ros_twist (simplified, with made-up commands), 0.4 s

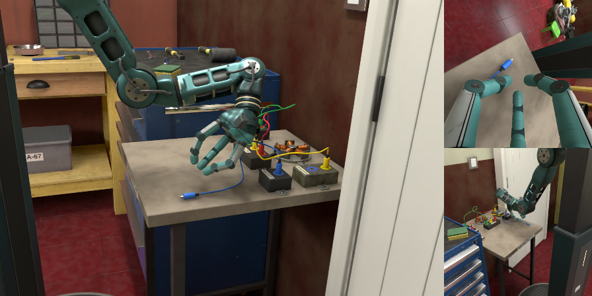R 384 -71 868, -68 -24 -69, -59 74 33, 23, tips 0 -19 152, 17 10 153, -17 10 152. Base. Camera 338 -949 1246, 9 93 -36, 100 -9 3

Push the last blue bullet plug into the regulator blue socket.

twist: {linear: {x: -0.020, y: -0.018, z: -0.049}, angular: {x: 0.03, y: 0.16, z: -0.08}}
gripper: {position: 0.023}
thumb: {thumb_x: 0.000, thumb_y: 0.000, thumb_z: 0.000}
index: {index_x: 0.000, index_y: 0.000, index_z: 0.000}
middle: {middle_x: 0.000, middle_y: 0.000, middle_z: 0.000}
cmd_vel: {linear: {x: 0.000, y: 0.000}, angular: {z: 0.000}}
